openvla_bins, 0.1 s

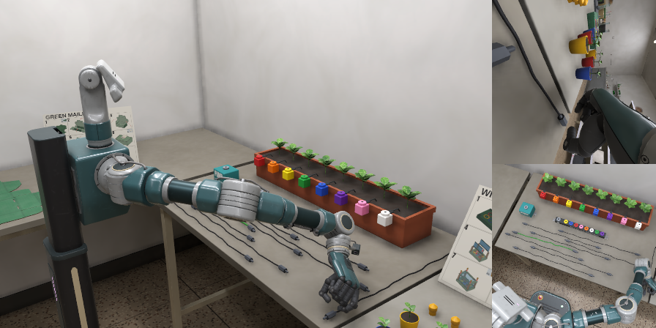R 222 374 1268, -52 85 -8, 56 27 -78, 17, tips 17 24 107, 18 69 107, 6 44 74, -9 40 66, -21 39 60. Base. Camera 836, -4 -93 -35

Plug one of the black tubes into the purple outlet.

128 133 129 126 127 127 46 128 128 128 128 128 128 128 128 128 128 128 128 128 128 128 128 128 128
